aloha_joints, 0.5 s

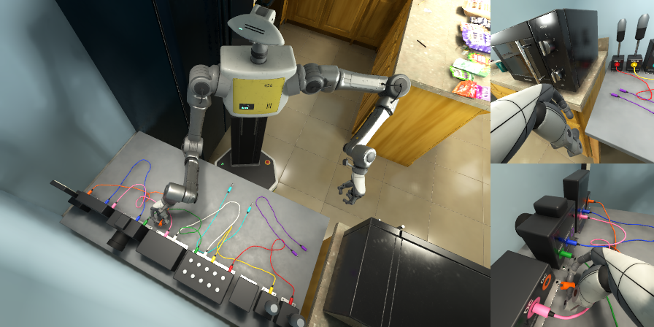R joints 10 13 4 101 -16 -98 126, 560 -475 51, 55 2 -83, -44 -84 -32, 0, tips 18 41 122, 28 61 123, 7 49 66, -12 47 59. L joints 5 89 -41 126 23 -32 98, 514 403 161, 10 -36 -93, -97 -26 0, 10, tips 17 -32 123, 18 -70 124, 7 -47 81, -11 -43 71. Torso joints 827. Base. Camera 880 -134 1229, -47 7 -88, 7 100 4
[0.095, 1.560, -0.721, 2.204, 0.395, -0.561, 1.713, 0.10, 0.017, -0.032, 0.123, 0.018, -0.070, 0.124, 0.007, -0.047, 0.081, -0.011, -0.043, 0.071, 0.169, 0.233, 0.066, 1.754, -0.279, -1.715, 2.195, 0.00, 0.018, 0.041, 0.122, 0.028, 0.061, 0.123, 0.007, 0.049, 0.066, -0.012, 0.047, 0.059, 0.827, 0.000, 0.000, 0.000]

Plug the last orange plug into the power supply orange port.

[0.099, 1.559, -0.724, 2.203, 0.398, -0.562, 1.710, 0.10, 0.017, -0.031, 0.123, 0.017, -0.070, 0.124, 0.007, -0.047, 0.081, -0.011, -0.043, 0.071, -0.096, 0.212, -0.119, 1.969, -0.573, -1.808, 2.233, 0.00, 0.026, 0.075, 0.100, 0.027, 0.031, 0.100, 0.007, 0.048, 0.067, -0.012, 0.047, 0.059, 0.827, 0.000, 0.000, 0.000]
